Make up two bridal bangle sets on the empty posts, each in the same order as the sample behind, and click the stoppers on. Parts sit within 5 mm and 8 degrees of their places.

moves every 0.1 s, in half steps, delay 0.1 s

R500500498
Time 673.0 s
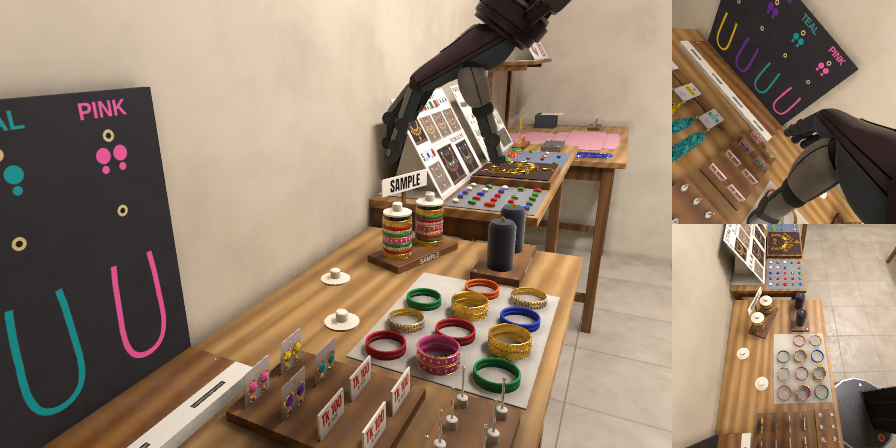C519 R525523366500600500406500533081t513490603i518589604m503590605r489590602l476588586e589454406

B500497500
B500488500
B500477500
B501465499
B501456499
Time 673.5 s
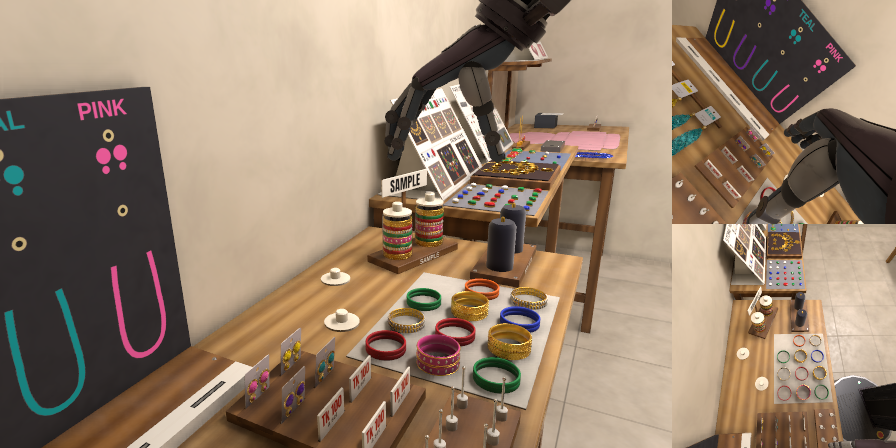C519 R527523371500600500406500533081t513490603i518589604m503590605r489590602l476588586e591454410

B501449499
B500445499
R502498496 B501442499
B501443499
B501446500
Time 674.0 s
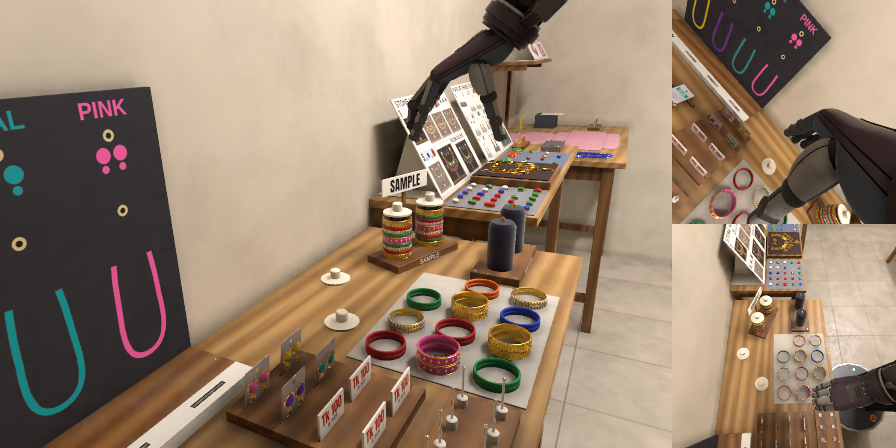C519 R537523400500600500406500534081t513490603i518589604m503590605r489590602l476588586e600454437

B500451500
B500459499
B500468499
B501479500
B501491500
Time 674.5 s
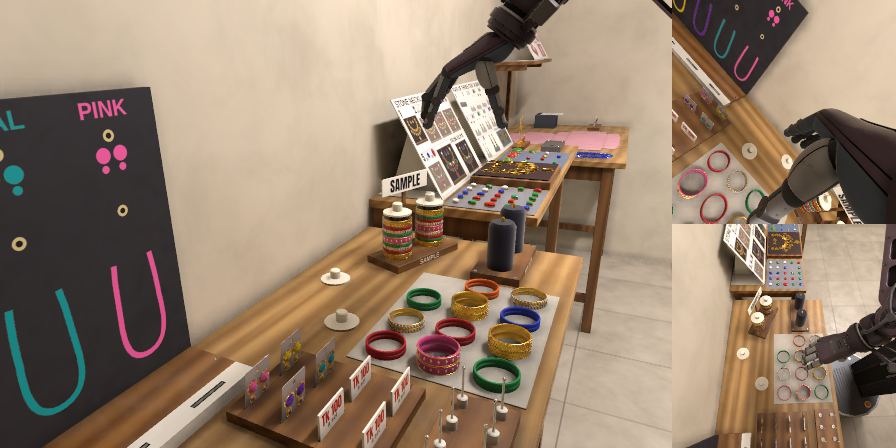C519 R544523422500600500406500534081t513490603i518589604m503590605r489590602l476588586e608454459

hold
hold
hold
hold
R502500504
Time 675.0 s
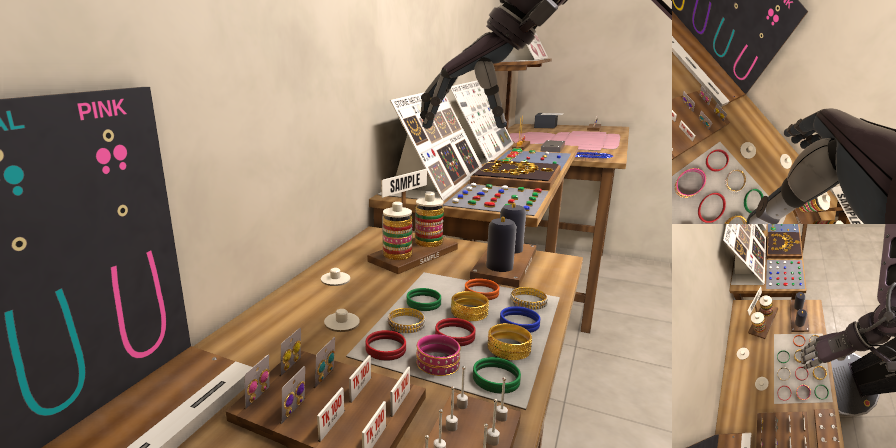C519 R544523422500600500406500534081t513490603i518589604m503590605r489590602l476588586e609454461

hold
hold
R502524500500492500500t500504501i500496501m500495500r500495500l500497502
R505552506500482500500i500495501
R507578511500472500500t500504501i500494501m500495500r500495500l500497502
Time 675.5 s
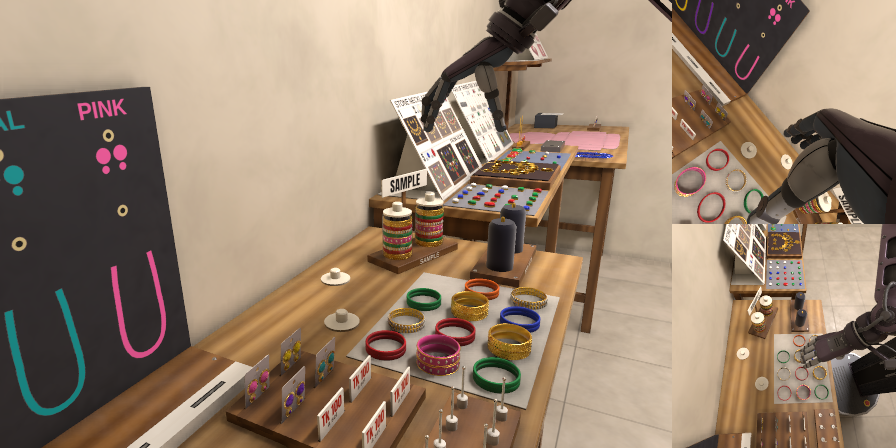C519 R544526423500600500405500531081t513491604i518587605m503587605r490587602l476587587e609455462

R507588515500464500500t500505501i500498500m500499500r500497500l500497501
R510590519500460500500t500514502i500494501m500497500l500498501e490578563
R512586521500460500500t500506501i500498500m500498500e497592573
R514582525500460500500t500512501i500494501m500496500e507600574
R515578527500460500500t500494499i500502500m500499500e519598569
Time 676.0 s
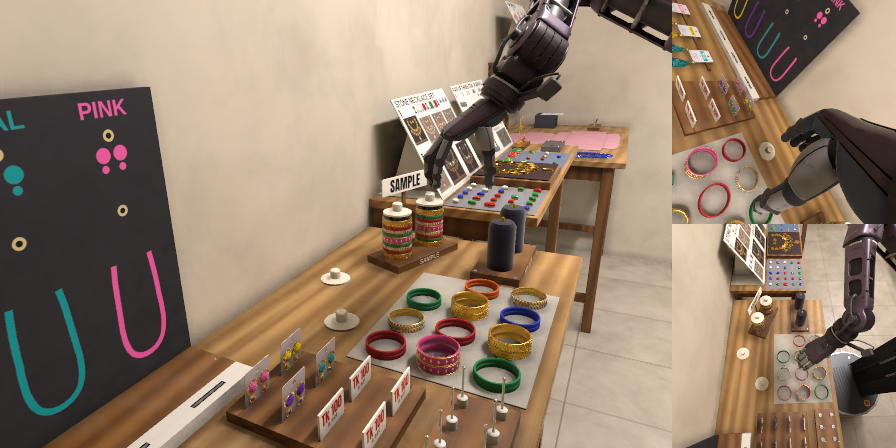C519 R547547428500600500400500500066t513502606i518580606m503583605r490583602l476583588e606471476

R517576529500458502500e528588558
R517574533500458502500i500504499m500501500e535582551
R520572536500458500500t500496499e540576544
R522574542500460500500e544572540
R525576550500460500500e550568535
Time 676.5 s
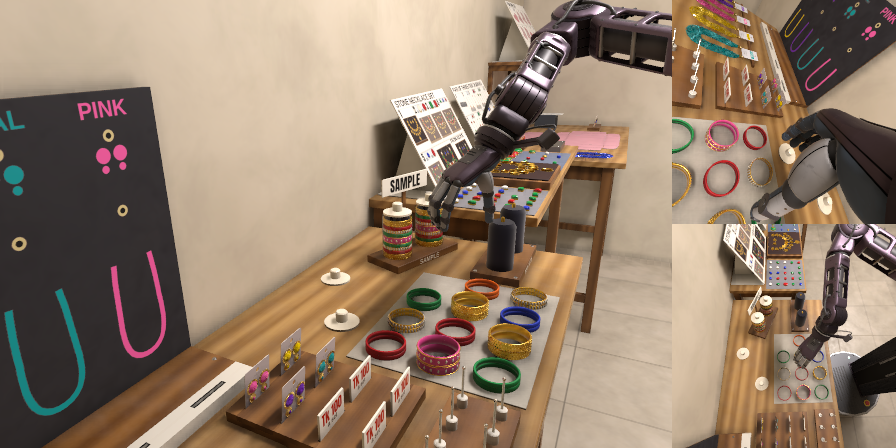C519 R551566436500600500406500465073t513497605i518582605m503582605r490583602l476583588e612492489

R527574556500462500500e551564529
R525564552500470500500e544548522
R520546540500482502500e536536515
R512526523502492502500
hold
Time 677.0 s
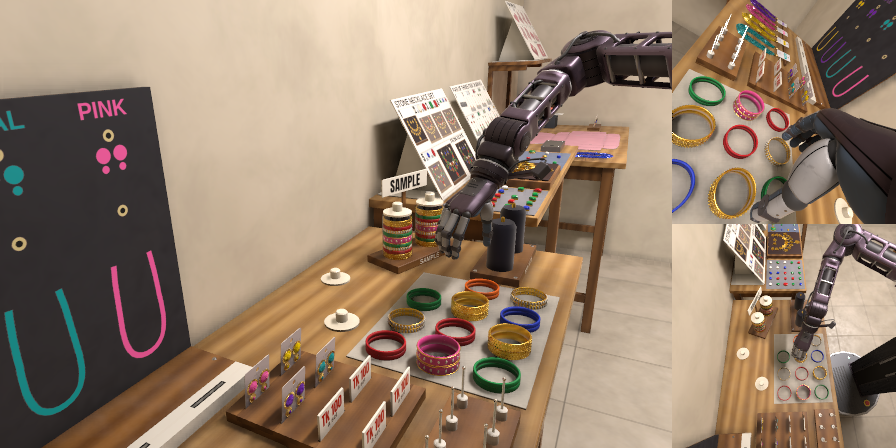C519 R556581448500600499418500443074t513496605i518583605m503582605r490583602l476583588e623506496

hold
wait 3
R502498496500498500500
hold
hold
R500500496
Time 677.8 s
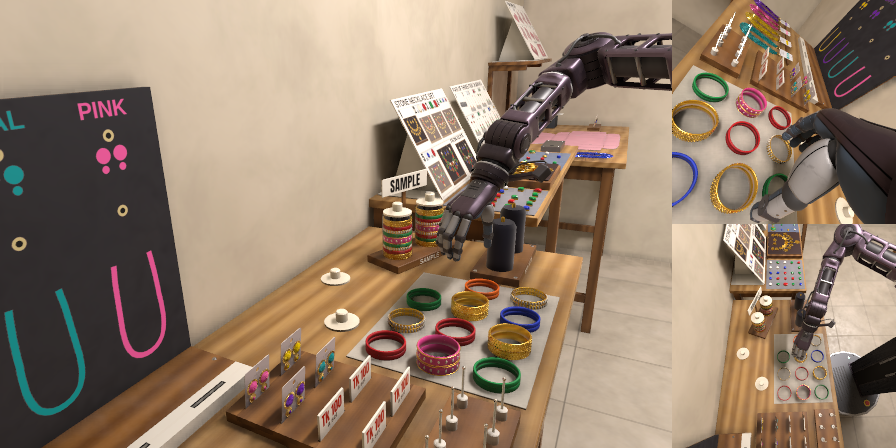C519 R557581449500600500418500442074t513496605i518583605m503582605r490583602l476583588e624507496

hold
hold
R502522500
R504544502
R504564502
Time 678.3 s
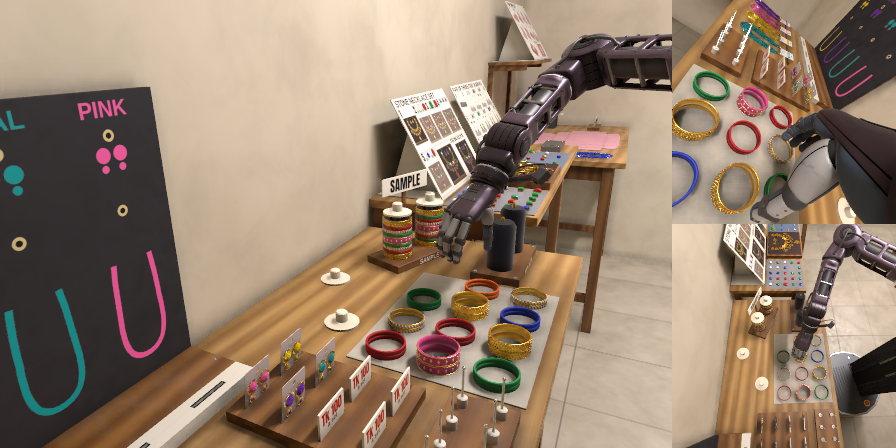C519 R557584449500600500418500442074t513496605i518583605m503582605r490583602l476583588e623507496

R502572502
R502576500
R500574498
R500562498
R500546498
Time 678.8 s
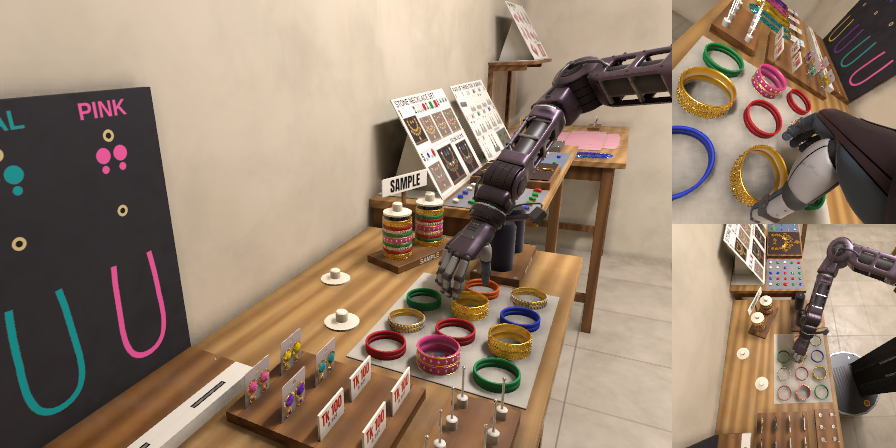C519 R557602449500600500418500442074t513496605i518583605m503582605r490583602l476583588e620518494

R502524498
hold
hold
hold
R500500498t500505500i500495500m500495500r500495500l501493503
hold
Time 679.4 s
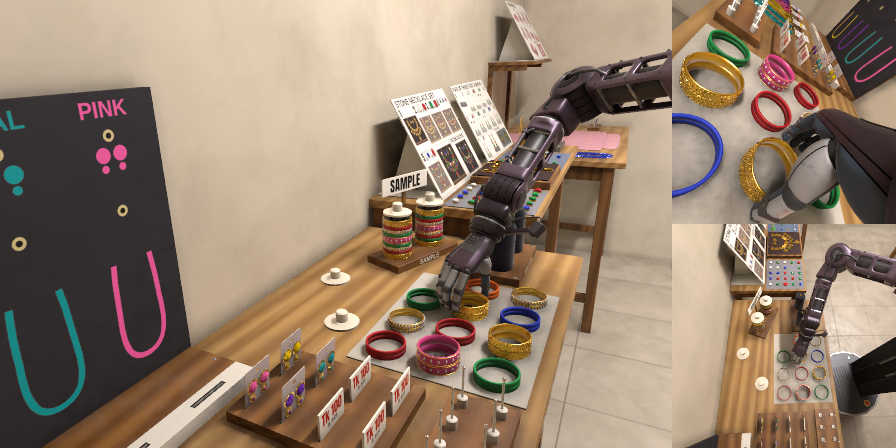C519 R557606449500600500418500442074t513496605i518583605m503582605r490583602l476583588e619522493

Ri500495500m500495500r500495500l500498501
Rt500504500i500495500m500495500r500495500l500498501
Ri500498500m500499500r500494500l500497501
Rt500508501i500496501m500499500
Rt500513501i500495501m500499500
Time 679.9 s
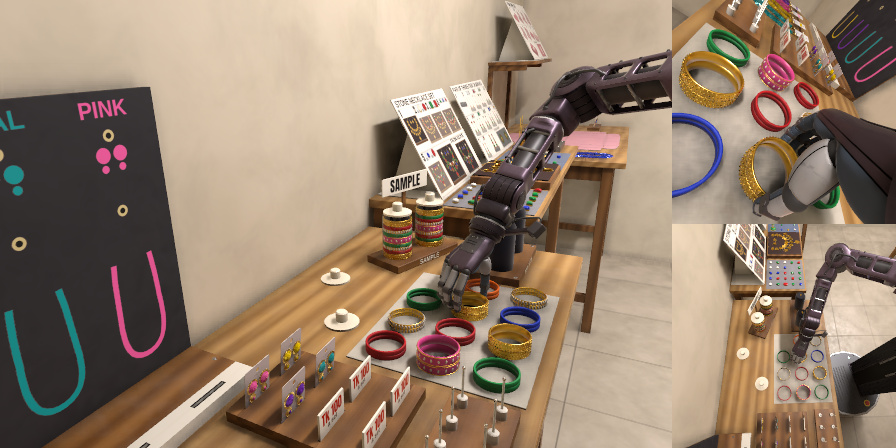C519 R557607449500600500418500442063t513501604i518577605m503576605r490575602l477577591e619522493

Ri500494501m500498500
R502486500i500493500m500496500r500499500l500499500
R504466504t501510500i499492500
R512442517
R525424536e556454523
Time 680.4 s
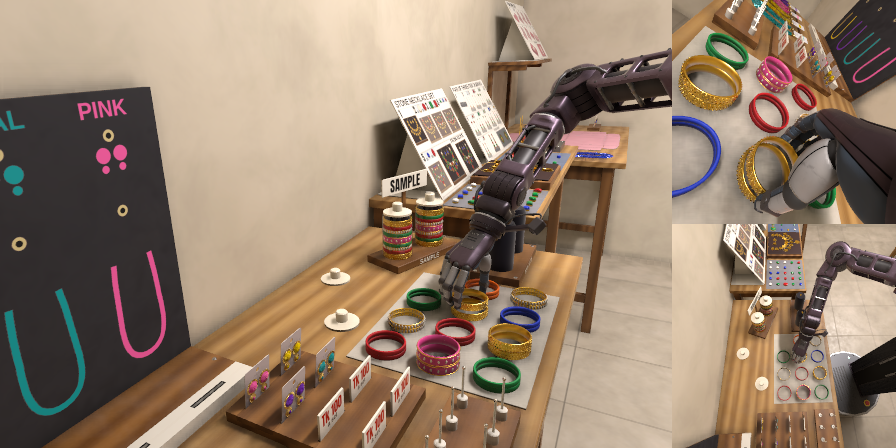C519 R557604449500600500418500442061t512503605i518577605m503577605r490572602l477573592e620520494

R537418555e585462526
R547420568500500498500e597468523
R549428574e598472517
R551434575e599480511
R554442579
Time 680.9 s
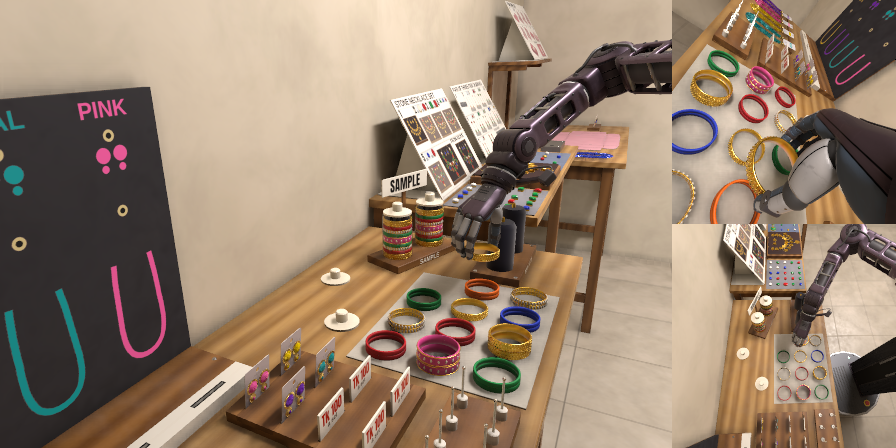C519 R566585464500600500418500443061t513503605i517577605m503576605r490572602l477573592e639511499

R556450585
R557458591
R559466595
R561476595
R561486597
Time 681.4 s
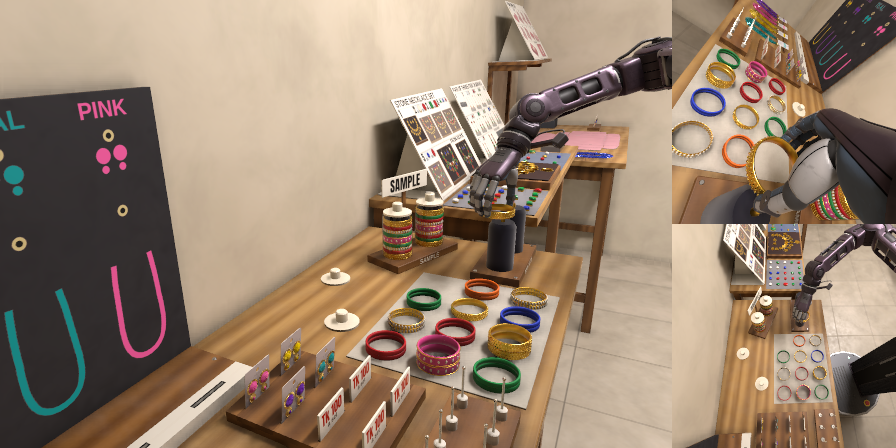C519 R580573485500600500418500442061t513503605i517577605m503576605r490572602l477573592e661510498

R561498597
R561508595
R552516581
R540518564
R526514540
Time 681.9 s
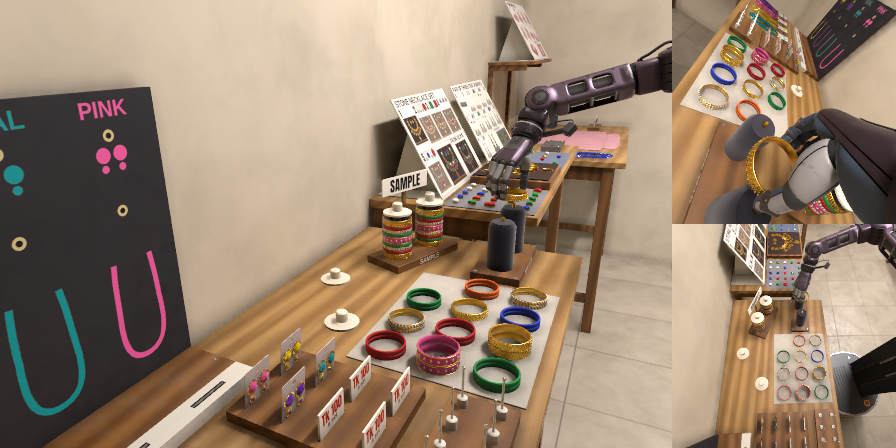C519 R595573508500600499418499442061t513503605i517577605m503576605r490572602l477573592e670511496

R512506517
Rt499511500
hold
hold
hold
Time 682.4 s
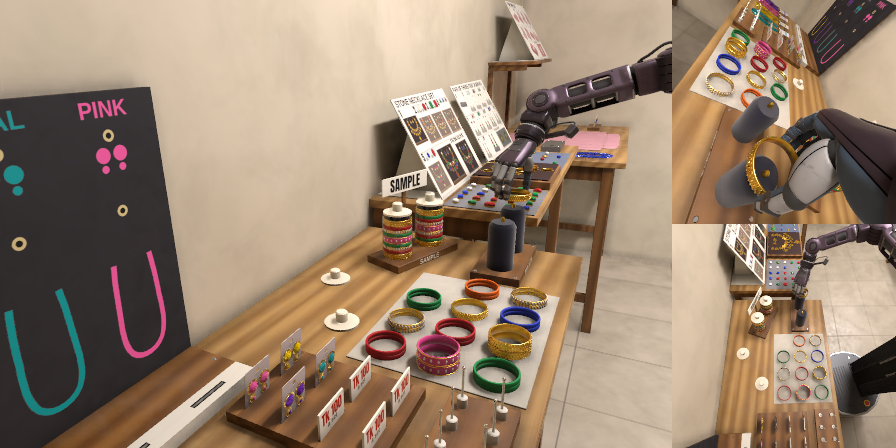C519 R598575513500600500418500442061t512503605i517577605m503576605r490572602l477573592e669511496

hold
R498500498
hold
hold
hold
R500518500
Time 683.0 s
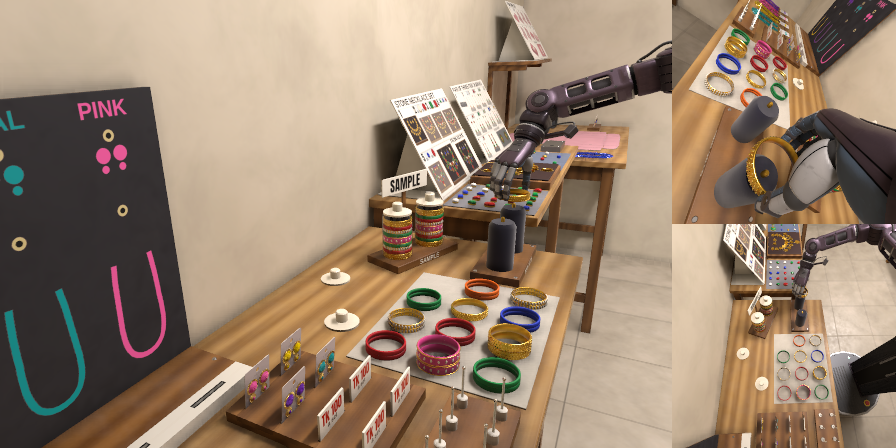C519 R598575513500600500418500442061t512503605i517577605m503576605r490572602l477573592e669511496

R498538502t501510500
R498554502
R498560500
R500564498
R500562498
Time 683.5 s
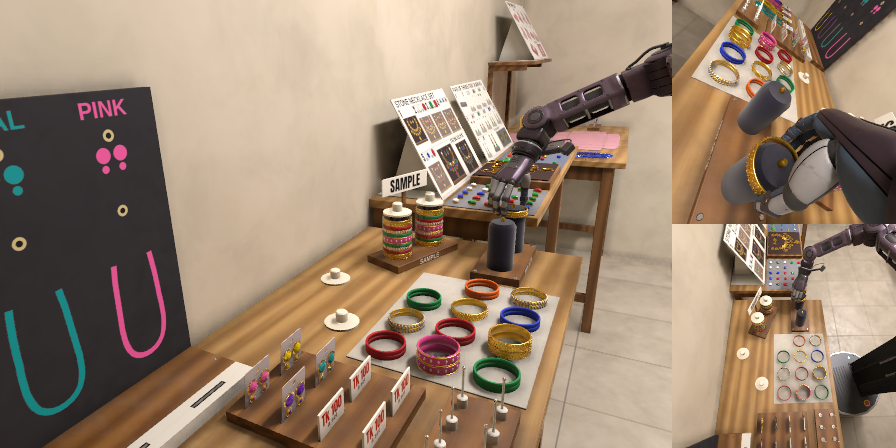C519 R598586514500600500418500442061t512503605i517577605m503576605r490572602l477573592e665512498

R500552498
R500540498
R500522498
hold
hold
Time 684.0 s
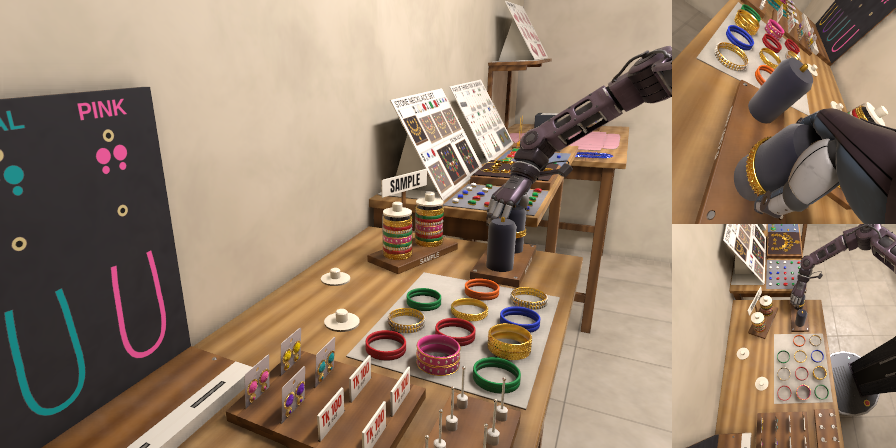C519 R598597514500600500418500442061t512503605i517577605m503576605r490572602l477573592e659514499

hold
R500498498t501505500i500497500m500498500
R500496498t501500500i500499500m500499500
Rt500498500i500502500m500502500r500502500
R500492498t499496500i500504500m500505500r500505500l500502499
R500472498i500505500m500505500r500505500l500503499
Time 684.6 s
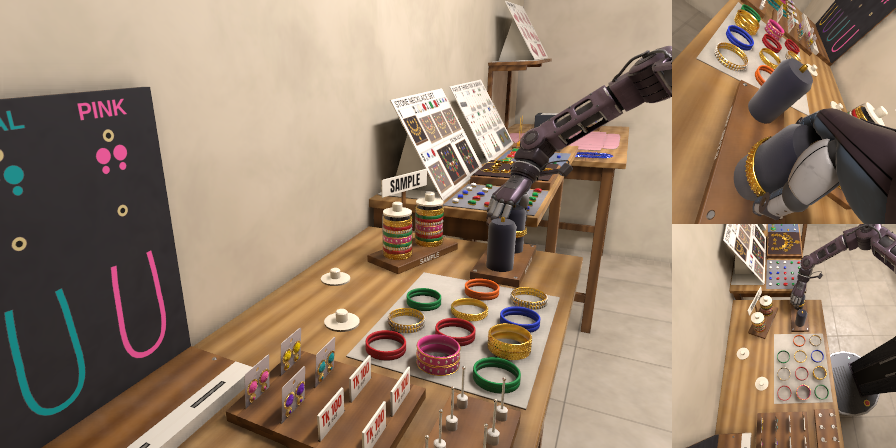C519 R598596514500600500418500442064t513501605i517578605m503577605r490573602l477574592e659514499

R500448498t500497500m500504500r500507500l500505498
R497424494r500507500l500506498
R491410489
R469416471t500499500
R447436451t500499500l500502500
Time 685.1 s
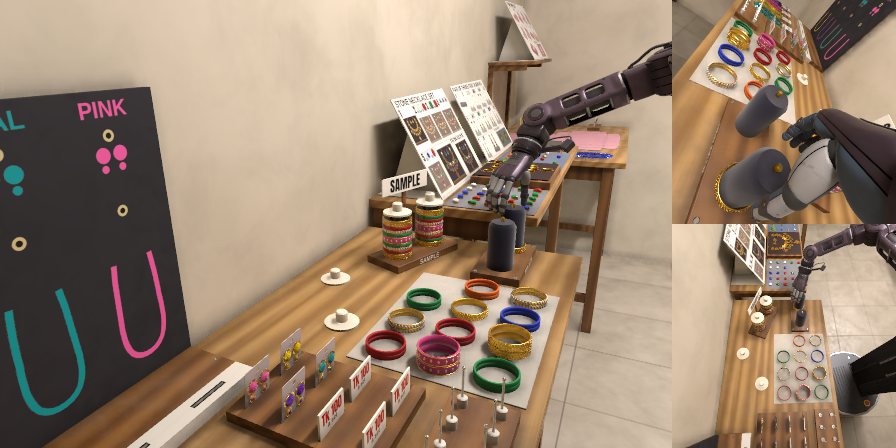C519 R597581513500600500418500442072t512497605i517582605m503582605r490582602l477580589e666512497

R425462433
R414484422l500502499
R412504418
R414518420
R414528420e420502508
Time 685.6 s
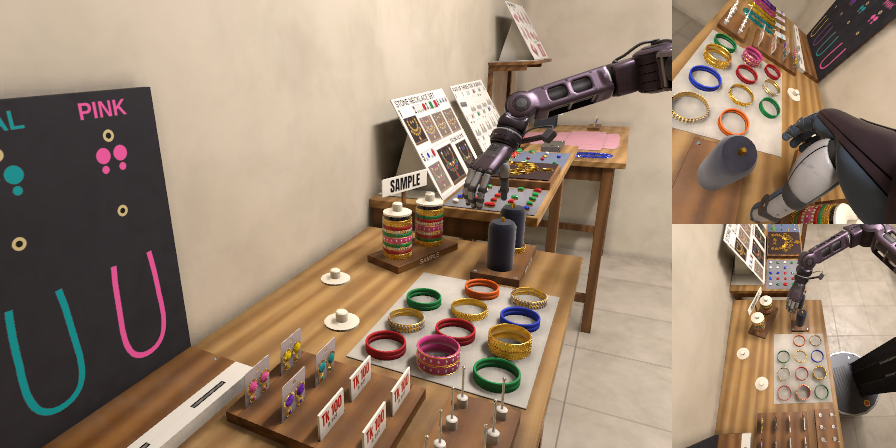C519 R578575496501600500418501442073t512496605i517582605m503582605r490583602l477581589e659511499

R416536422e414498504
R416540424e407504497
R419544425e405512491
R419550425e400518483
R423554427e401520477
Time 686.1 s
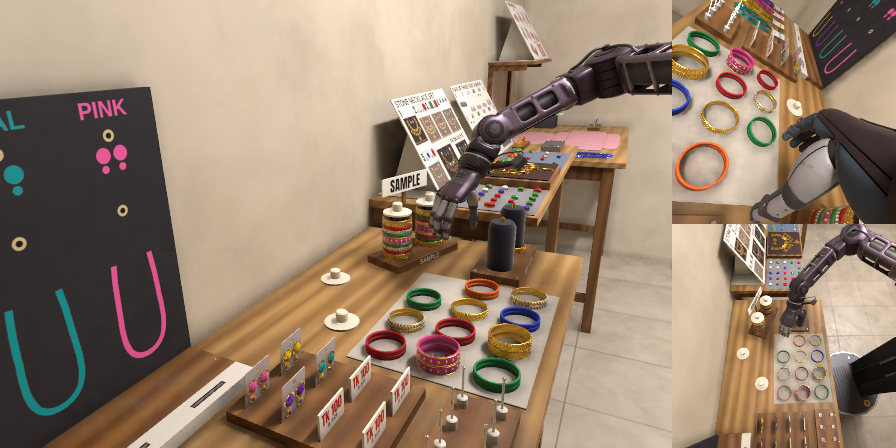C519 R557585477501600500418501442073t512496605i517582605m503582605r490583602l477581589e636512499

R425556429
R429554434
R441546445
R456534460
R478518478
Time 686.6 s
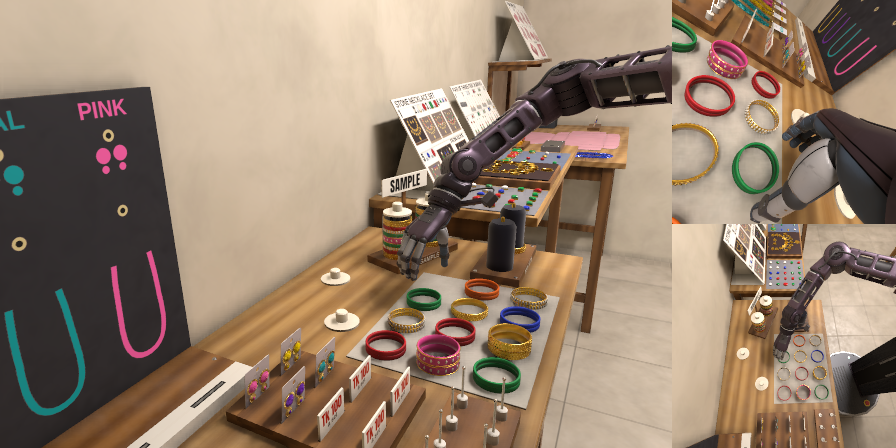C519 R540597462501600500418501442073t512496605i517582605m503582605r490583602l477581589e613518492

R493506491
hold
hold
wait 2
R502498500
hold
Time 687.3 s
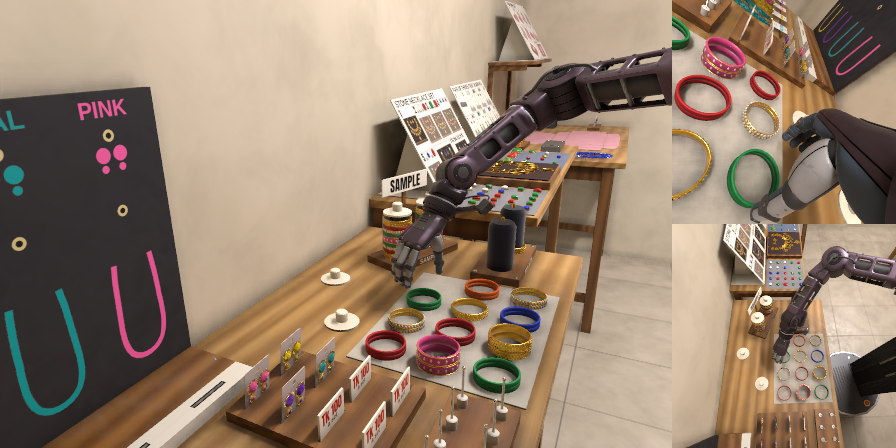C519 R538599460500600500418500442073t512496605i517582605m503582605r490583602l477581589e610520489

hold
hold
R502524500
R502546500
R502556500
R500546498
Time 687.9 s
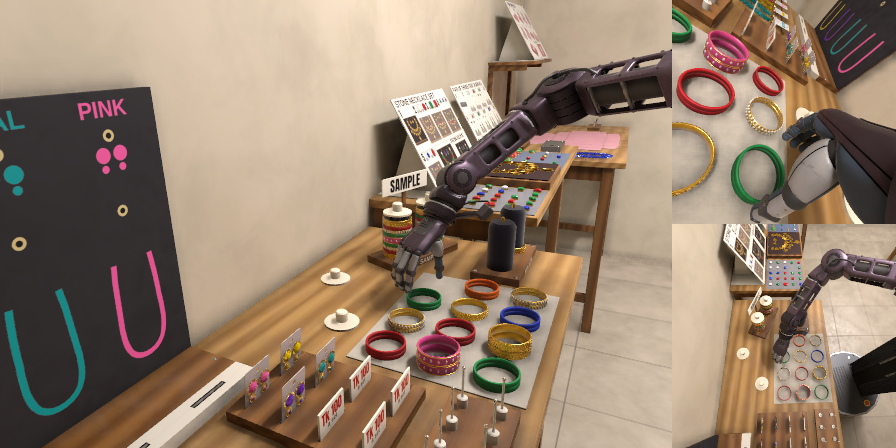C519 R538603461500600500418500442073t512496605i517582605m503582605r490583602l477581589e610523489

R502528498
hold
hold
hold
Rt500505500i500495500m500496500r500496500l500495502
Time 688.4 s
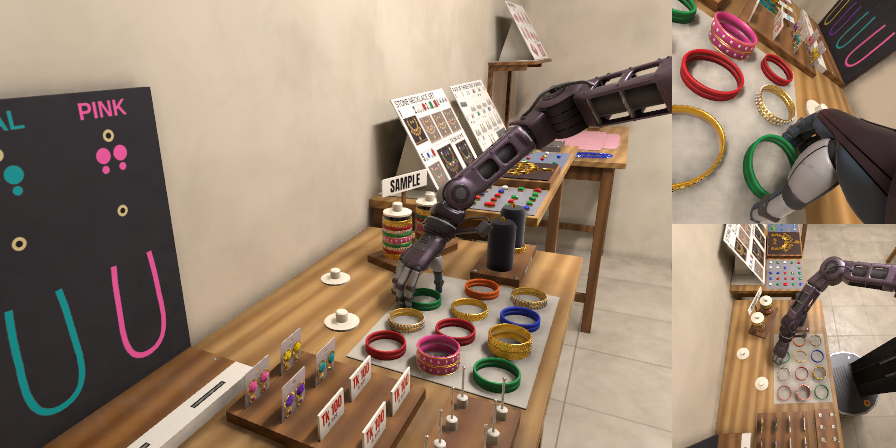C519 R538610461500600500418500442073t512496605i517582605m503582605r490583602l477581589e609528487

hold
Ri500495500m500496500r500496500
Rt500504500i500495500m500495500r500495500
Rt500501500i500499500m500500499r500494500l499499500
Rt500505501i500497501m500499500
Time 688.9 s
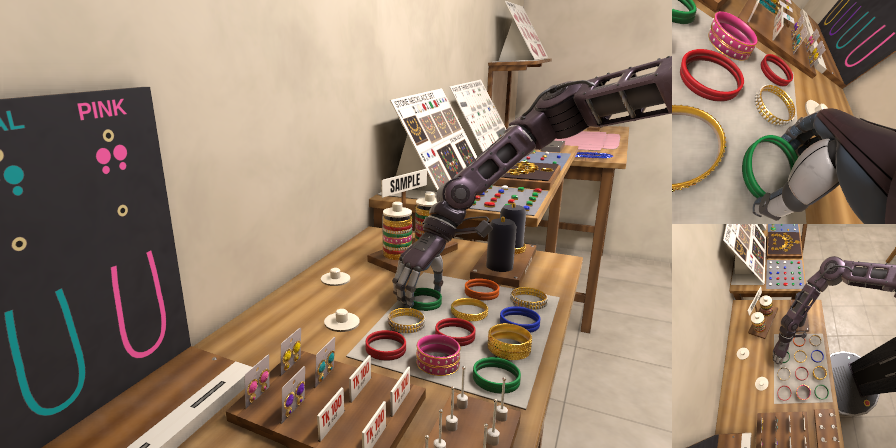C519 R538610461500600500418500442063t512501605i517577605m503576605r490577602l477575592e609528487

Rt501510501i500495501r500497500
Rt501512500i500493500m500498500
R502486500i500493500
R504464502t500510500i500492500r500499500l500502499e505466512
R517438512t500511500i500490500m500496500r500498500l500501499
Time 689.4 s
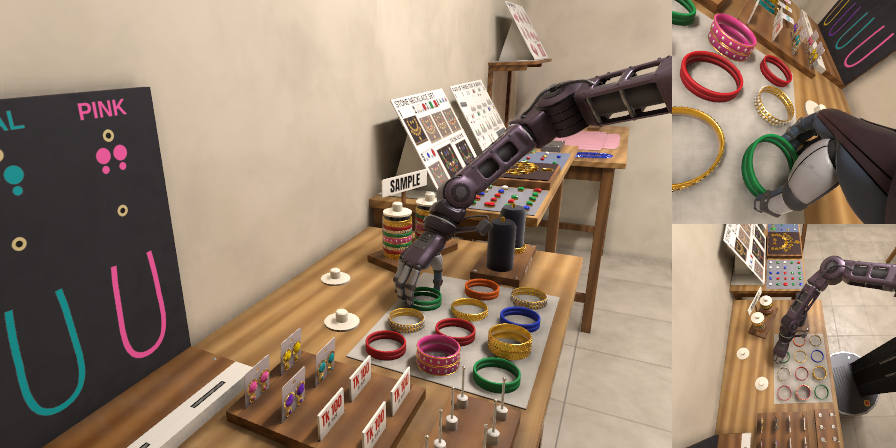C519 R538608461500600500418500442061t513504605i518578605m503577605r490573602l477572593e609528487

R537422531l500501499
R557416547r500498500
R570420558
R576428563500500500500
R579436567e603472526
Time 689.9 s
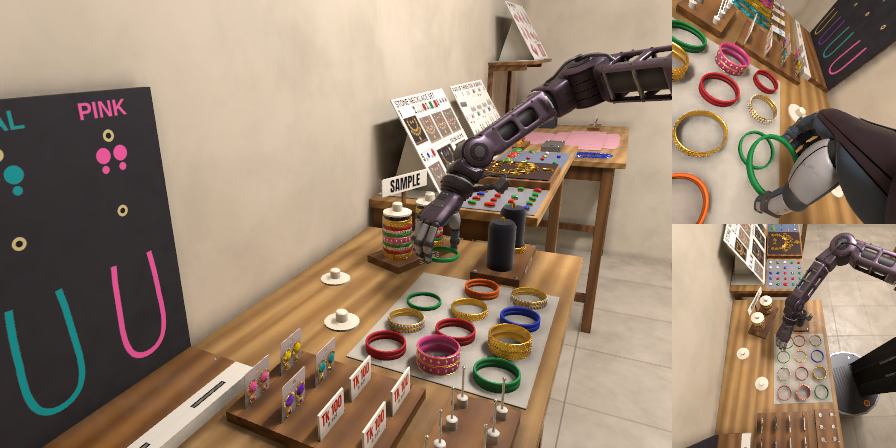C519 R550590471500600500418500443060t513503605i518577605m503576605r490571602l478570593e622516496

R581444569e602476518
R583450570e599484511
R585456572e595490505
R586460576
R590468578
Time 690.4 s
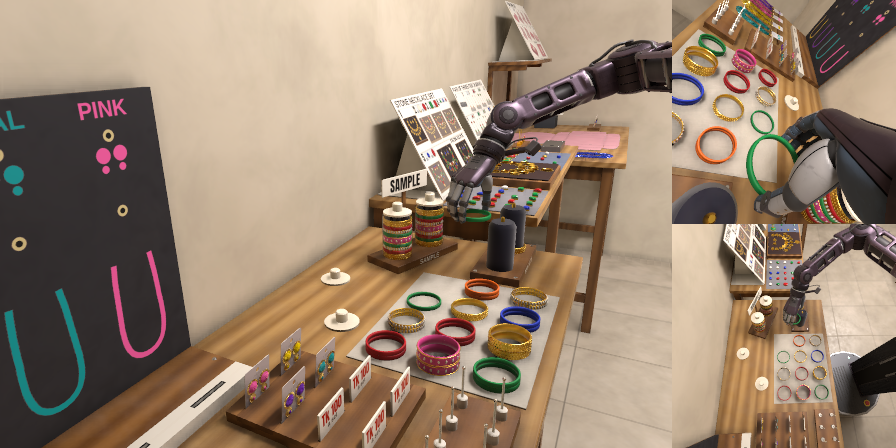C519 R570577489499600500418500443060t513503605i518577605m503576605r490570602l478570593e647511500

R592476580
R590488578
R588502578
R577514567
R559520551
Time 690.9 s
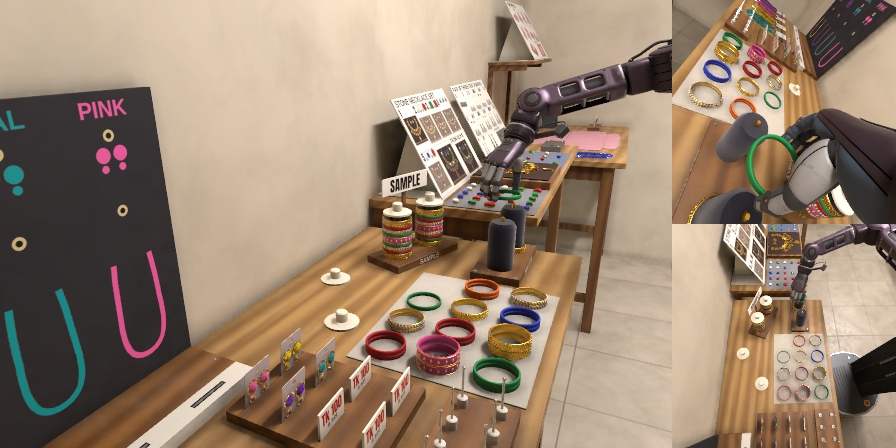C519 R592574508499600500418500443060t513503605i518577605m503575605r490570602l478570593e666511497

R537518531
R515510515
hold
hold
hold
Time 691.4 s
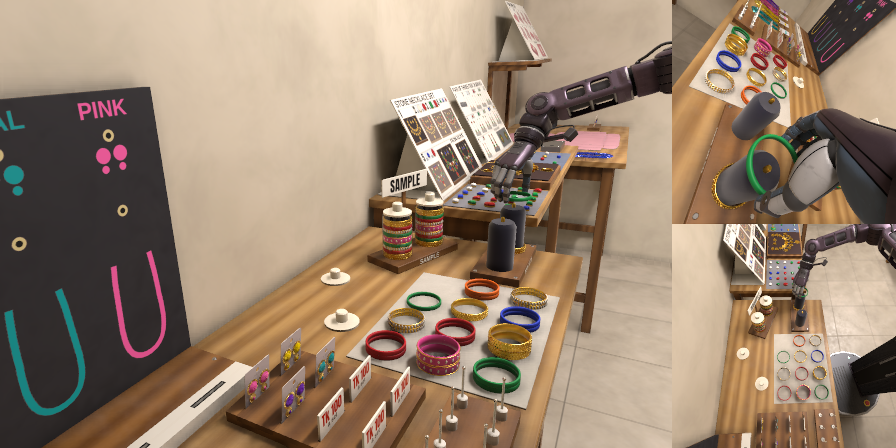C519 R598577514500600500418500443060t513503605i518577605m503575605r490570602l478571593e669511497

hold
hold
R498498496
hold
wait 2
R498518498
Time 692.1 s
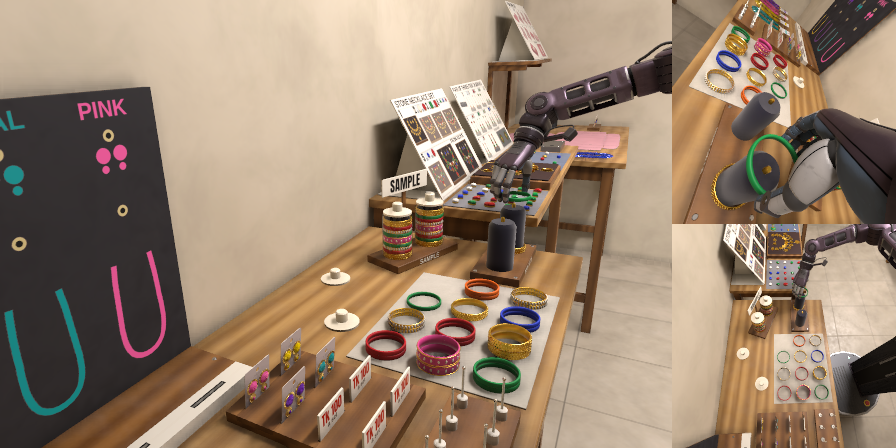C519 R598577514500600500418500443060t513503605i518577605m503575605r490570602l478571593e668511497

R498538498
R498554498
R498556498
R500558498
R500556498
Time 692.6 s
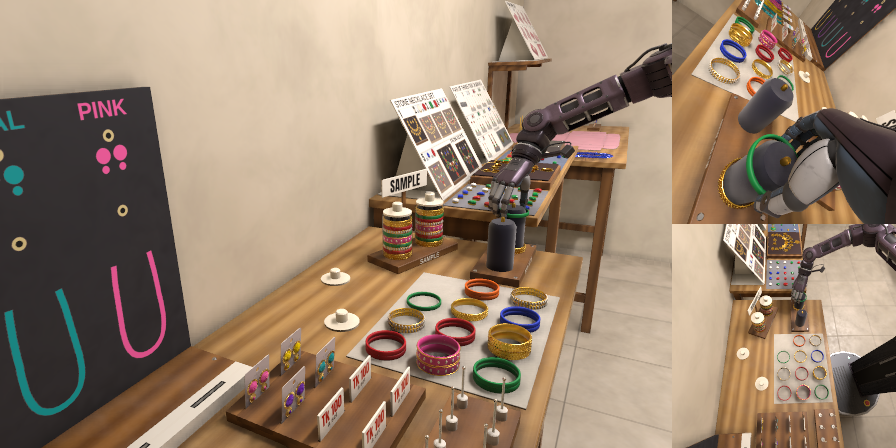C519 R598588514500600500418500443060t513503605i518577605m503575605r490570602l477571593e664512498

R500548498
R500536498t501512500i498491500m501498500l499501499
R500518498
hold
hold
